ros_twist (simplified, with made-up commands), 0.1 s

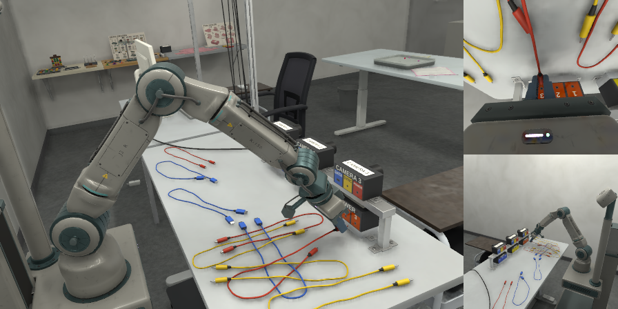R 666 -165 47, 49 -1 -87, 0 100 -1, 10. Base. Camera 166 -804 609, 30 87 -40, 93 -37 -9

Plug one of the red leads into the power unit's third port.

twist: {linear: {x: 0.010, y: -0.008, z: 0.000}, angular: {x: 0.00, y: 0.00, z: 0.00}}
gripper: {position: 0.000}
cmd_vel: {linear: {x: 0.000, y: 0.000}, angular: {z: 0.00}}
